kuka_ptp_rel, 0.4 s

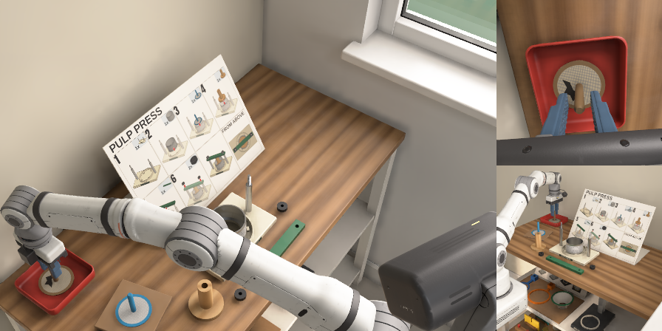R joints -20 58 45 0 77 -71, 743 253 859, -1 -1 -100, -100 -3 1, 27. Torso joints 382. Base. Camera -70 598 2061, 40 -54 -74, -80 -60 1

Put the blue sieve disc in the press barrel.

PTP_REL {A1 0.00, A2 -0.37, A3 -1.09, A4 0.00, A5 1.44, A6 -0.01}
GRIP(28.6)
